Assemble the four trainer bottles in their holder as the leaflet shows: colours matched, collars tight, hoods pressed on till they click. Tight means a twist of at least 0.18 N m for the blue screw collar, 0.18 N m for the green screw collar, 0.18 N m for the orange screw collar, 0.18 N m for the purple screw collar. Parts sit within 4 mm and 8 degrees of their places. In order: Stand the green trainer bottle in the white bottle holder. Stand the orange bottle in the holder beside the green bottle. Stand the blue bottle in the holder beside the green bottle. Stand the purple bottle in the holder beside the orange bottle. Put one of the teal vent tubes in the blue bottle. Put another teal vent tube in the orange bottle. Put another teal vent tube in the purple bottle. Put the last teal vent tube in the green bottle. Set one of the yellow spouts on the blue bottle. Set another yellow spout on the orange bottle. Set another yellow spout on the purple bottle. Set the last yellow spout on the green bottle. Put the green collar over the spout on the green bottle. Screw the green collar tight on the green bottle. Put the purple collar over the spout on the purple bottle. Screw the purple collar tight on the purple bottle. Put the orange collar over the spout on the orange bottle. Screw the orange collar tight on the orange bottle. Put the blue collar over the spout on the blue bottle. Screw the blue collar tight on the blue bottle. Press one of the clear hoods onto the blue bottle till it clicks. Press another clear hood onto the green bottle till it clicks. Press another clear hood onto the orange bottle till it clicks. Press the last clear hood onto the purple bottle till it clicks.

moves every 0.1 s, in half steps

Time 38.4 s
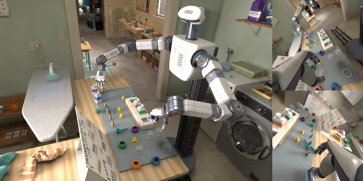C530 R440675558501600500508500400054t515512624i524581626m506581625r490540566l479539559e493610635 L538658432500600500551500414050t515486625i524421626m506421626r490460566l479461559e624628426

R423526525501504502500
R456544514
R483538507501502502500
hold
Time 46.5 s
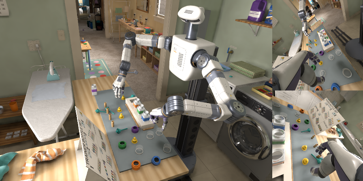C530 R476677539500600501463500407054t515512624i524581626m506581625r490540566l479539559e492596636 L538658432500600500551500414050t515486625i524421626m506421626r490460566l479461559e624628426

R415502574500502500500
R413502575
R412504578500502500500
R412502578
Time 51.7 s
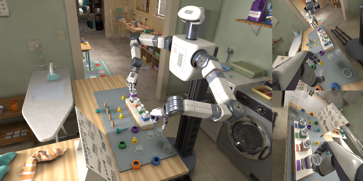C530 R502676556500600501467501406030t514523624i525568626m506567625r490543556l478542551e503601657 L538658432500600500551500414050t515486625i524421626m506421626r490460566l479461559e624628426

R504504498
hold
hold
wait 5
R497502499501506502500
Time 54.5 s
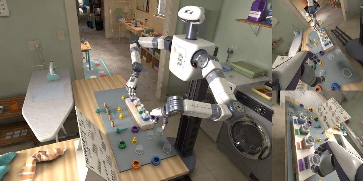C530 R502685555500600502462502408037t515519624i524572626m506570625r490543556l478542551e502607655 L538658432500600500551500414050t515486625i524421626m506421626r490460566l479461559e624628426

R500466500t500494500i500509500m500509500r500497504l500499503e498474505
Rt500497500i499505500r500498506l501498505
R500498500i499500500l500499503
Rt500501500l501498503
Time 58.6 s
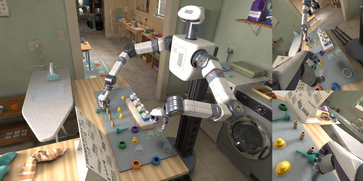C530 R450706533512599491441499420010t515529624i515565625m507543574r490540566l479539559e492617620 L538658432500600500551500414050t515486625i524421626m506421626r490460566l479461559e624628426

R500500500t500505500i500495500
R496500502
R497500504t500505500i501494500
Rt500504500i501494500
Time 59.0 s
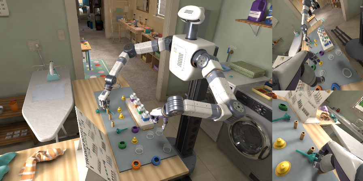C530 R450706534512599491441499420004t515533625i515561626m507543574r490540566l479539559e492617620 L538658432500600500551500414050t515486625i524421626m506421626r490460566l479461559e624628426

Rt501504498i501495498
Rt501510497i501490496m500500497r500500497l500501498
Rt501515495i502486495l501500497
Ri502487495m500500497r500500497l501501497
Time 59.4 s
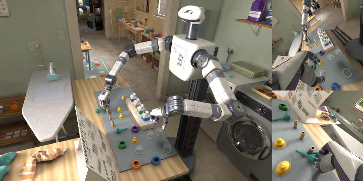C530 R450705534512599491441499420002t515534624i516559625m507543572r490540564l479539558e492617621 L538658432500600500551500414050t515486625i524421626m506421626r490460566l479461559e624628426

R500482500i502487495m500500497r500500497l501501497
R502452499501500502500m500500497r500500497e492462511
R515424490504496507500m500500497r500500497l500500498e490438514
R537410481508490516500m500500497r500500497l500500498
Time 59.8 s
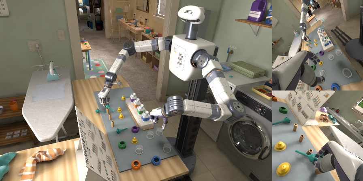C530 R451697533510599492441499419002t515534624i516559625m507543569r490540560l479540554e491610623 L538658432500600500551500414050t515486625i524421626m506421626r490460566l479461559e624628426

R563418469513482525500
R583434461517476536500t502514496m500500497r500501497l500501498
R596452455520474542500
R598458449519472544500i502487496m500500497
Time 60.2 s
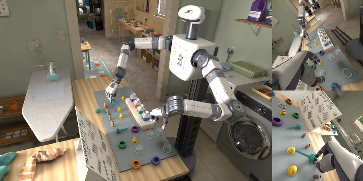C530 R465683526488599502454496411002t515534624i516559625m507544565r490541557l479541552e490603623 L538658432500600500551500414050t515486625i524421626m506421626r490460566l479461559e624628426

R598462449519472544500
R600462450519472544500m500501498r499501499l500501499e493486429
R600464454515472546500
R600464454513472547500
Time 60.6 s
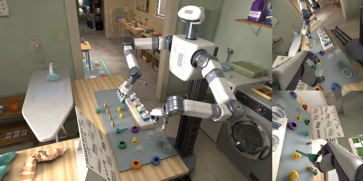C530 R484675517456589508474496404002t515535624i516559626m507544563r490542556l478542551e488601610 L538658432500600500551500414050t515486625i524421626m506421626r490460566l479461559e624628426

R601466456511472546500
R599468457507472548500
R601468456504472550500e519524402
R599468457501472549500e528534402
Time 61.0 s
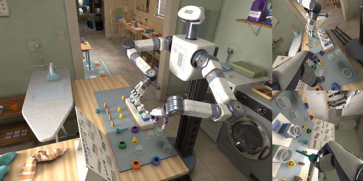C530 R503667508428569501495496400002t515535624i516559626m507545563r490542556l478542551e490603591 L538658432500600500551500414050t515486625i524421626m506421626r490460566l479461559e624628426

R598470458503472548500e532548414
R598470458501472549500e538562422
R584480463500476543500e537572442
R563502474501482533500e534568462
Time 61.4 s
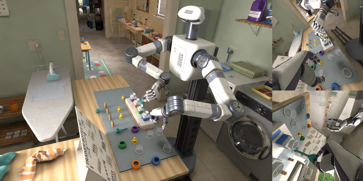C530 R521661499411543486514498401002t515535624i516559626m507545563r490542556l478542551e497614576 L538658432500600500551500414050t515486625i524421626m506421626r490460566l479461559e624628426

R537514485502488521500e526550480
R517512493
R501504497499498503500
hold
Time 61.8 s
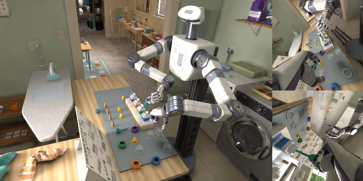C530 R526662496408534482520500402002t515535624i516559626m507545563r490542556l478542551e500621573 L538658432500600500551500414050t515486625i524421626m506421626r490460566l479461559e624628426

hold
hold
R501508502498500501500e501514506
R501518502495500503500e506530511
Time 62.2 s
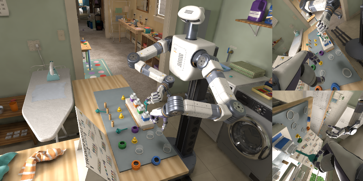C530 R526663496408533481520499402002t515535624i516559626m507545563r490542556l478542551e500621573 L538658432500600500551500414050t515486625i524421626m506421626r490460566l479461559e624628426

R501536502e511548517
R500548500e515558524
R498558501e520570535
R500560500e526576541
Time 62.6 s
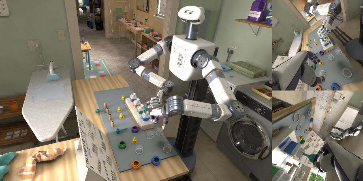C530 R526673496407532481519498402002t515535624i516559626m507545563r490542556l478542551e503633578 L538658432500600500551500414050t515486625i524421626m506421626r490460566l479461559e624628426

R500554500e527570538
R500548500e525558534
R500534500e520540526
R500524500e514526518
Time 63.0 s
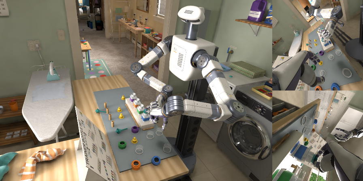C530 R526681496407532481519498402002t515535624i516559626m507545563r490542556l478542551e508645585 L538658432500600500551500414050t515486625i524421626m506421626r490460566l479461559e624628426

R500512500e507514510
hold
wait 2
Li499498500m500501499
Lt500506501i498492501m500512494
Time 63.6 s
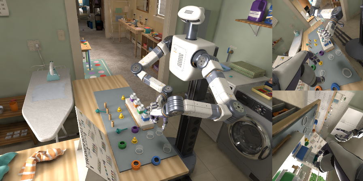C530 R526682496407532481520498402002t515535624i516559626m507545563r490542556l478542551e509646586 L538658432500600500551500414051t515486625i523420626m506422625r490460566l479461559e624628426

Lt500515501i495482501m499527480
Lt500522499i494479499m500531462
Lt501519497i494484496m501521458
Lt500511497i496492497
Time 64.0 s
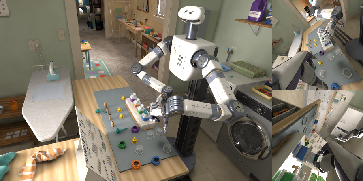C530 R526682496407532481520498402002t515535624i516559626m507545563r490542556l478542551e509646586 L538658432500600500551500414067t515509624i517399625m506456581r490460566l479461559e624628426

Lm500501489
Lm500501496
Lt500501500
hold
hold
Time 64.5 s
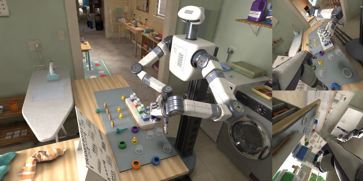C530 R526682496407532481520498402002t515535624i516559626m507545563r490542556l478542551e509646586 L538658432500600500551500414071t515513623i515397625m506457574r490460566l479461559e624628426

Rt502508497i501491497r500501500 L479502511502498499500t500485502i499510501
R500500500t500501500i500499500r500501500 L457506525503498496500t500488502i500512501
R498498501t500498500i500502500r500499500 L432524538503498496500t500486501
R501494502t500497500i500504500r500499500 L419542544503496496500t500491499i500503498
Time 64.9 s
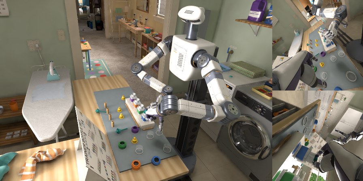C530 R526682496407532481520498402005t515533624i515561626m507545563r490542556l478542551e509646586 L531660437501600501552500414051t515499625i515410627m506457574r490460566l479461559e616632427

R513472511501500497500t500493500i499507500m500500502r500499501l500499501 L411554551504494495500t500491500i500506499
R523450526502500495500t500492500i499507500r500499502 L411554551503494494500t500490500i500510500
R505448556503500485500t500495500m499499507r500499506l501498505e472480542 L412554553503496496500t500489500i500512500
R475458585505502475500m499499504r500499505l501499504e454466585 L414554552503496496500t500491500i500511500
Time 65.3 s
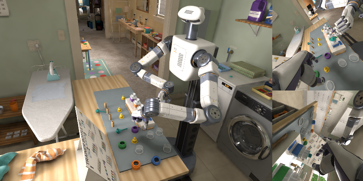C530 R529675502409537481520498402016t515526624i515568626m507544566r490540559l478540553e507645589 L514671447505600504555501416034t515487625i515420626m506457574r490460566l479461559e599641433

R448470604507502469500m500498505e446452621 L411556553503496496500t500491500i500512500
R438478607506500468500i500499500m500499504r500500502l501499503e453442639 L408556553502496495500t500492500i500512500
R437482605506500468500r500500502e462430648 L410556552503496496500t500490500i500506500
R441480603508500469500m500500502r500500502e479420653 L413554550503494496500t500500499i500503499
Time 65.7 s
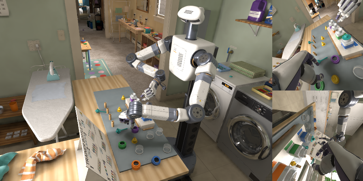C530 R518671523419557483519498402015t515525624i515569626m506542571r490540563l479539557e497633616 L495682458509599506557500418016t515476625i515433626m506457574r490460566l479461559e582645442

R442480605508502469500m500501502r500500502l500500502e494410661 L415556549503494496500t501494498i501509498m500500499r500500499l500500499
R440482606507502467500r500500502e516402661 L417554548503496496500t500497500i500502500m500499500r499500500l500500501
R438482607507500467500e538396659 L433554540501496497500t501492499i501506499m500500499r500500499l500500499
R437482605507500467500m500501501e555394649 L452550529t501486497i502511497m500500497r500500497l500500498
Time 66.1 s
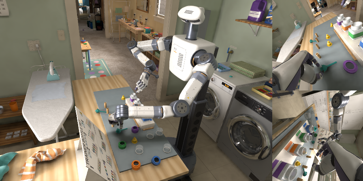C530 R507667544434574487519499402015t515525624i515569626m507543573r490540566l479539559e500614648 L479693467512599509559500419009t515471624i516437625m506456574r490460566l479461559e565644454

R439484604507500467500 L477534512500498500500t500499500i500502500m500500501r500500501l501500500
R440482601507502467500 Lt499505502i498494502l500500501
R446482591507502469500 Lt499508502i498491502r500500502
R450486582504500473500
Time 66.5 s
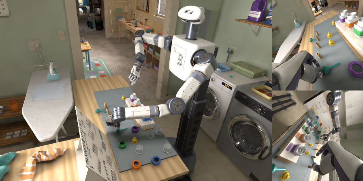C530 R496664565451587491518500402016t515525624i515569626m507544574r490540566l479539559e515597671 L477697469512599509560500420009t515470624i515437625m506456574r490460566l479461559e562644457

R453490579505500475500 Lt500501500
R451490580505500475500
R451488580507500474500
R450486585508500471500
